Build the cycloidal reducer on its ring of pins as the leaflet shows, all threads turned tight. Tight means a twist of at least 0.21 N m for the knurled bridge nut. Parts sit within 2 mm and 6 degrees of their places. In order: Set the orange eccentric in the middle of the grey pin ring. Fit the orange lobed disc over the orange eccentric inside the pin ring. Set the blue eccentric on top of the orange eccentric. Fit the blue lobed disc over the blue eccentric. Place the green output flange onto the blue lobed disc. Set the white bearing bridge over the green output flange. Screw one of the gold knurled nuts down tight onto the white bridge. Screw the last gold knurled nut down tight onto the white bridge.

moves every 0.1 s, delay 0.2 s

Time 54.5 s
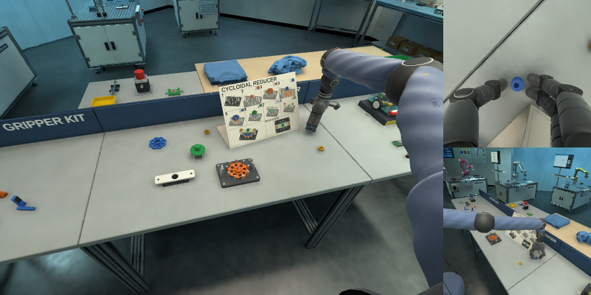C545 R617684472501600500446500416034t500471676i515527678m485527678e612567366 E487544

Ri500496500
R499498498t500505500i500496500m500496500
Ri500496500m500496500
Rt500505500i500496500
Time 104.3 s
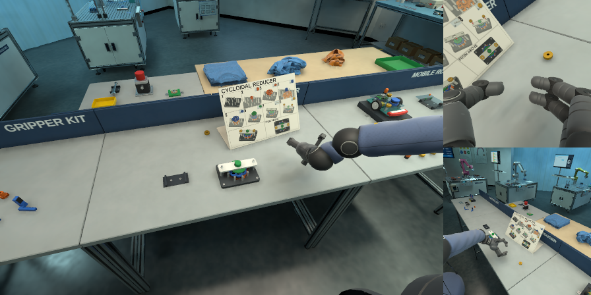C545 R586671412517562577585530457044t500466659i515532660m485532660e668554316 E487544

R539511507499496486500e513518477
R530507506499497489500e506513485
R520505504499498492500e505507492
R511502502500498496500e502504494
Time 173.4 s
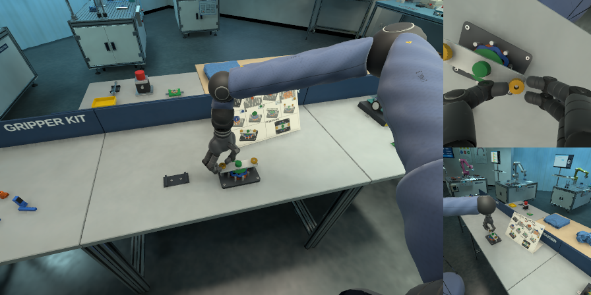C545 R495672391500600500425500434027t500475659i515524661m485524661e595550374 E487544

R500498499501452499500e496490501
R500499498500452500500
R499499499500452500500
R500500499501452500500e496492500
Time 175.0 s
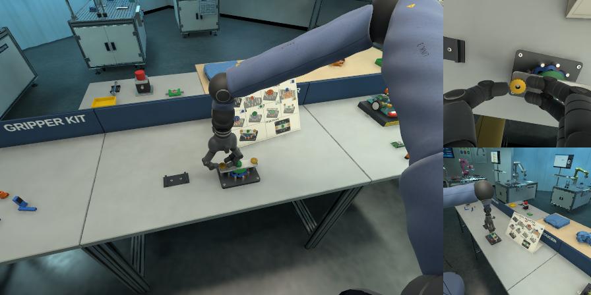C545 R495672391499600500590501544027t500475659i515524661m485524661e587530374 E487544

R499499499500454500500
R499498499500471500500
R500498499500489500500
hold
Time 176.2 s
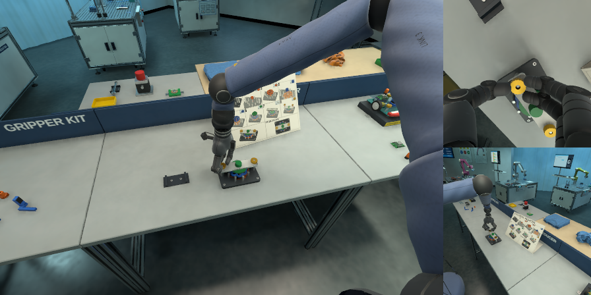C545 R496673391500600500543501590019t500478659i515519661m485520661e584525374 E487544

R499499498500551500500t500507497i500495497m500494497
R499499497500552500500
R499499497500551500500m500493496
R499499497500550500500e506514501
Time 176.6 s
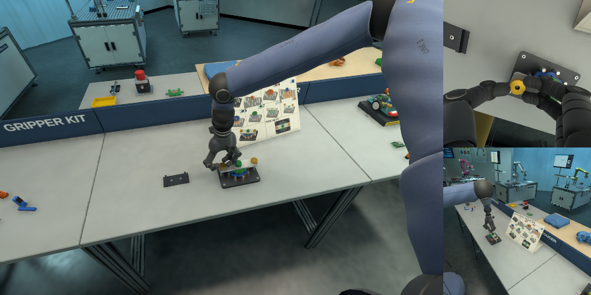C545 R495672391500600500590500543019t500478658i515519660m485519661e587530374 E487544

R499499497500549500500i500494497
R499499497499549500500
R499499497499549500500e506512500
R499499497500549500500
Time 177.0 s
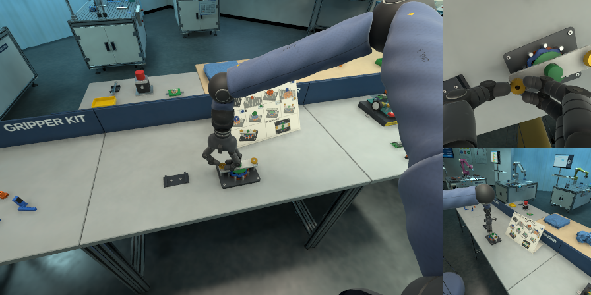C545 R495673391500600501596500471019t500478658i515519660m485520661e590536374 E487544

R499499497500548500500
R499499497499548500500
R498499497499548500500e502512501
R498499497500549500500
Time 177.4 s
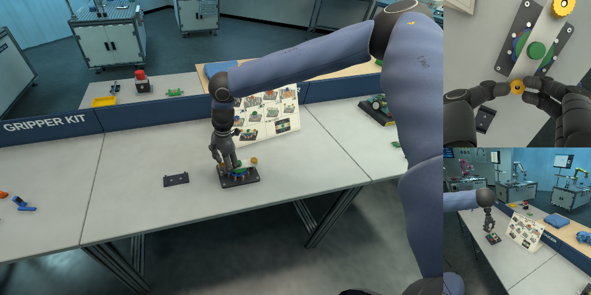C545 R496672391500600501552501415019t500478659i515519660m485519661e592541374 E487544

R498499497500548500500
R498499497499548500500e502513500
R498499498499548500500
R498499498500548500500
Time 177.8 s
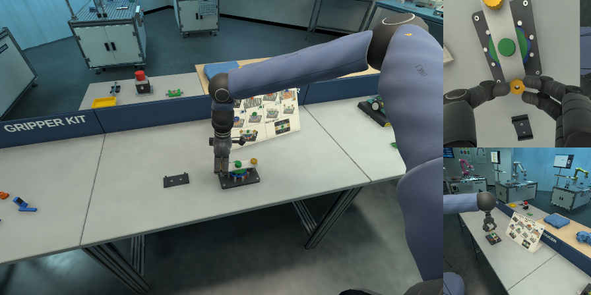C545 R496673391500600501484501401019t500477659i515518660m485519660e594547375 E487544

R498499498500549500500e505512499
R498499498499549501500
R498499498499548501500e504511499
R498499498499549500500
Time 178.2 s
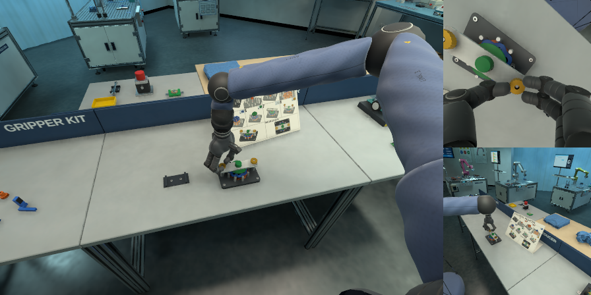C545 R495672391501600500423501436019t500477659i515518660m485519660e595550375 E487544

R498499498500548500500
R499499498500548500500t500508496i500496498m500495498e505512499
R499499498500548501500
R499499498500549501500
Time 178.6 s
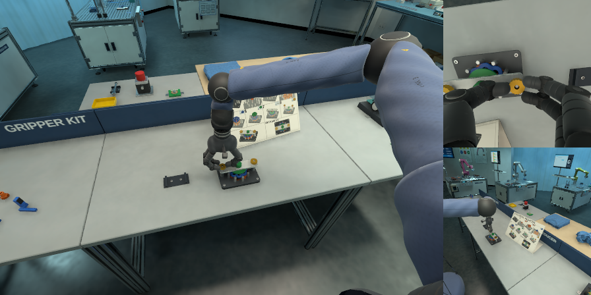C545 R495674391500600500400500503019t500477659i515518660m485519660e596556374 E487544

R499499498500549500500
R499499499499549500500
R499499499499548500500e502506499
R499499498500544500500
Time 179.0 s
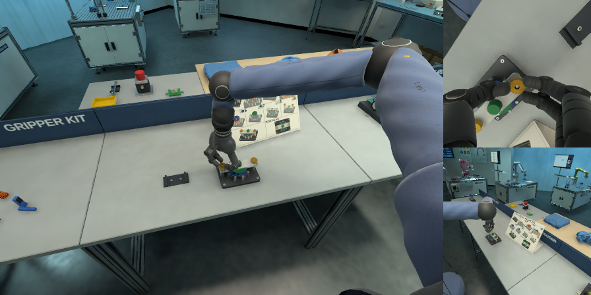C545 R495672391500600500426500567019t500477659i515518660m485519660e597559374 E487544

R499500498500527500500
hold
R499499498500501500500
hold
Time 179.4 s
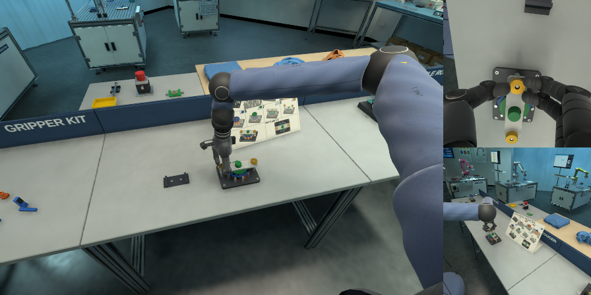C545 R495674391500600500476500597019t500477659i515519660m485519660e598563374 E487544

hold
R499499498500496500500t500505497i500497498m500496498e499494501
R499498498500493500500t500501499i500499499m500499499e498489502
R499498498500490500500t500499500i500501500m500501500
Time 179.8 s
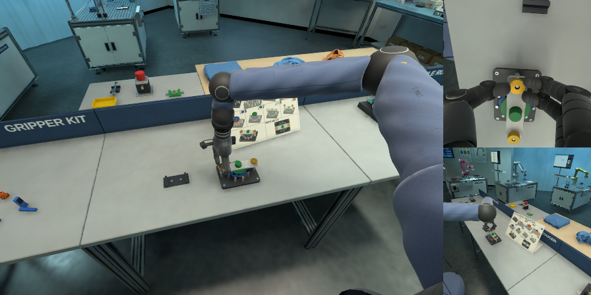C545 R495673391500600500477500597019t500477659i515519660m485519660e598562373 E487544

R499498499500485500500t500497500i500502500m500502500
R499498499500472500500t500496500i500504500m500504500
R499498499500459500500i500505500m500504500e499492501
R499498499501452500500
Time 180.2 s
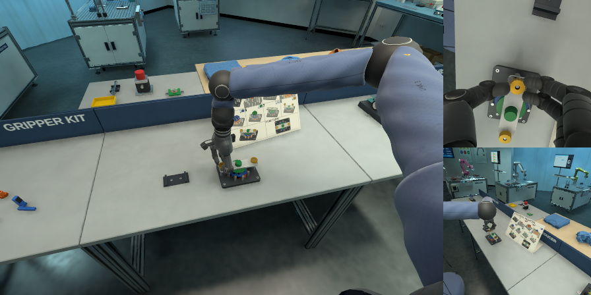C545 R495672391500600500458500591022t500476658i515520660m485520660e597558374 E487544

R499498499501452500500i500502500
R500500498500451499500t500501500e498493501
R499499499500451499500t500501500
R499498499501451500500e498490500
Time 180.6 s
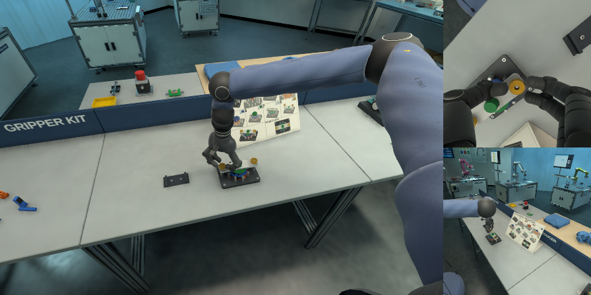C545 R495673391500600499410500544028t500474658i515524660m485524660e597555374 E487544

R499497499501452500500
R500498498500451500500
R499498498500451500500e497490501
R499500499500452499500
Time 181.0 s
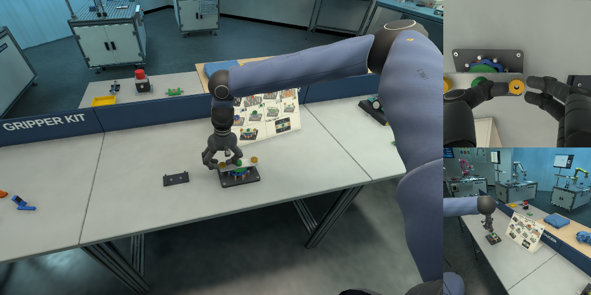C545 R495671391500600500404500473027t500475658i515524660m485524660e595549374 E487544

R499499499501452500500
R500501498501452500500e500492499
R500497499501452500500
R499497499500451499500
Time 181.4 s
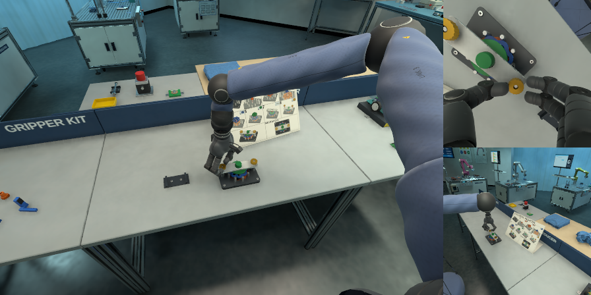C545 R496674391500600500445500416027t500475658i515524660m485524660e594547375 E487544

R499497499500451500500e496490500
R499499498500452500500
R499499498501452500500
R499499499501451500500e495491500
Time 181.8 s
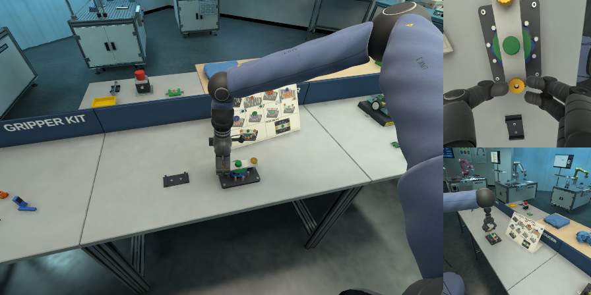C545 R496672391500600500514500401027t500475658i515524660m485524660e592541375 E487544

R500498499500451500500
R500498499500451500500e496488499
R499498499501452500500
R499499499501452500500
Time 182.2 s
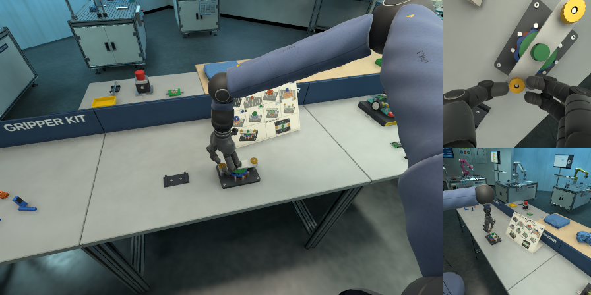C545 R496673391500600500576500435027t500475658i515524660m485524660e590536375 E487544

R499499499501452500500e494489500
R500499499500450499500
R499498499500450499500
R499498499500450500500
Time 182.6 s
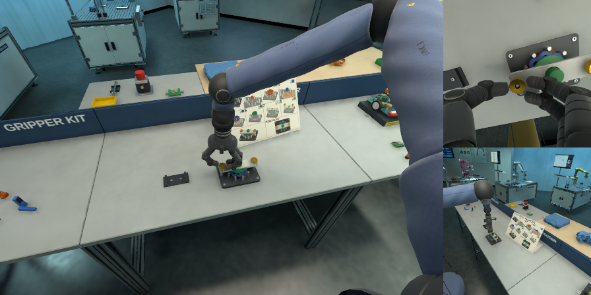C545 R495673391500600500600500500027t500475658i515524660m485524660e587531374 E487544

R499498499501450500500e493488499
R500499498501449500500
R499498498500449500500e490487499
R499498499500455500500
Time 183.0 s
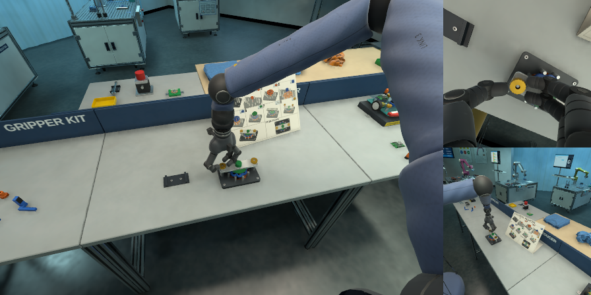C545 R495673391500600500573500569027t500475658i515524660m485524660e584525374 E487544

R499498500500473500500
R500499499500490500500
hold
hold
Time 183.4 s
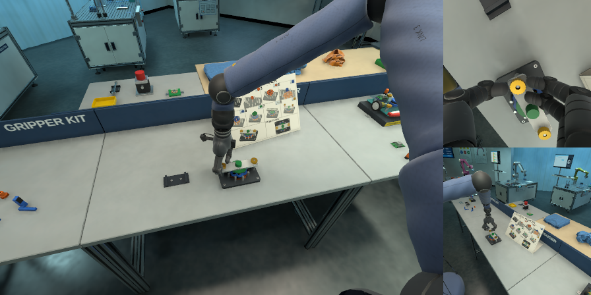C545 R496673391500600500528500596027t500475658i515524660m485524660e581520374 E487544

R499499499500504500500t500505500i500495500m500495500
R499500499500507500500
R499500499500511500500i500495500m500495500
R499499499500517500500t500498500i500495500m500495500
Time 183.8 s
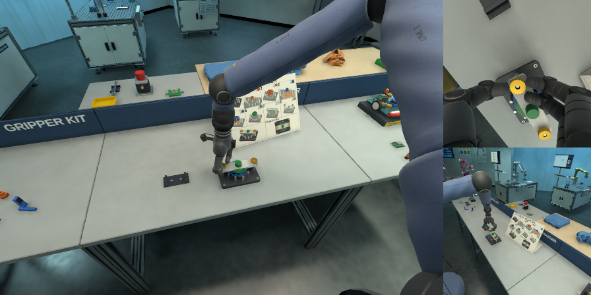C545 R496673391499600500531500595023t500477658i515522660m485522660e581520374 E487544

R499499499500530500500t500499499i500499499m500499499e504509501
R499499498500543500500t500502498i500497498m500497498
R499499498500549500500t500506497i500496497m500495496
R500499498500551500500m500494497e508517502
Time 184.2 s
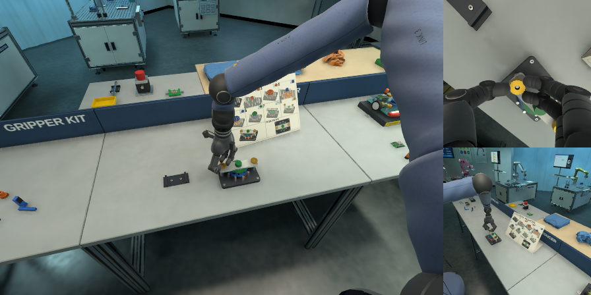C545 R496673391499600500562500579020t500477658i515519660m485520661e582522374 E487544

R500499498500551500500t500507498i500494498m500493497
R499499497500551500500
R500499497500550500500e506516501
R500499497499550500500m500492497
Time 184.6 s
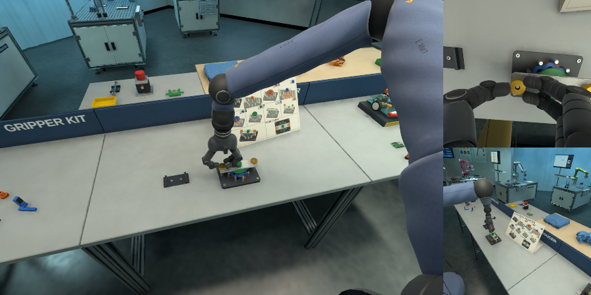C545 R496673391500600500599500516019t500478658i515519660m485520660e586529374 E487544

R499499497499551500500
R499500497500551500500e504515501
R499500496500550500500
R499500496500550500500
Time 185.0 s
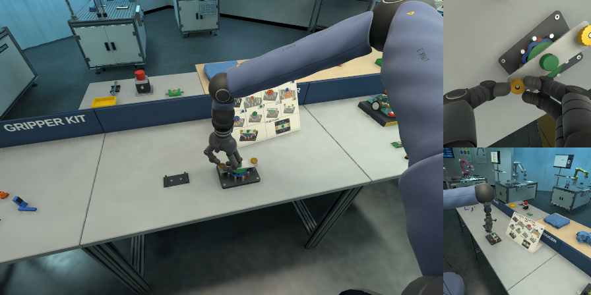C545 R496673392500600500583500444019t500478659i515519660m485520661e589535374 E487544

R499500497499551500500e503515501
R498500497499550500500
R498500497499549500500
R498500497500549500500e504514500
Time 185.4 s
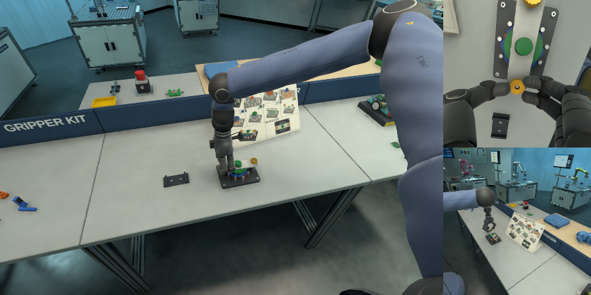C545 R496673391500600500523500403019t500477659i515518660m485519661e591540375 E487544

R498500497500548500500
R498500497499549500500e503513500
R498500498499548500500
R498500498500548500500
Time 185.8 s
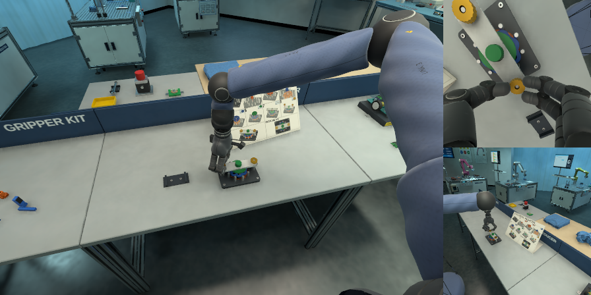C545 R496673391500600500453501412019t500477659i515518660m485519661e593545375 E487544

R498500498500549501500e504512499
R498500498499549501500
R498500498499548501500
R498500498500548500500e505512500
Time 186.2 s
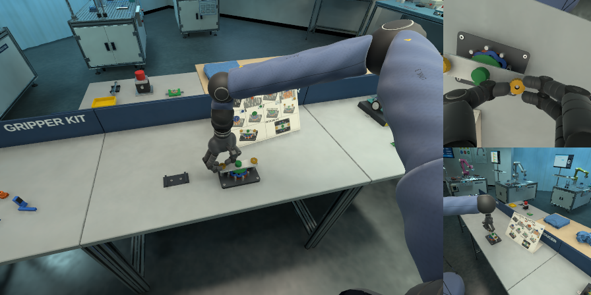C545 R496673391500600500407500464019t500477659i515518660m485519661e594549375 E487544

R498500498500549500500
R498500499500549500500
R499500499500548501500e506511498
R499500499500549501500
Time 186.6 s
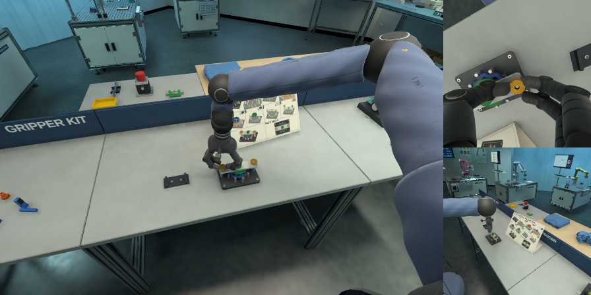C545 R495675391501600500406501534019t500477659i515518661m485519661e595555375 E487544

R499500499500549501500
R499500499499548501500e504510499
R499500499500539500500
R499500498500521500500
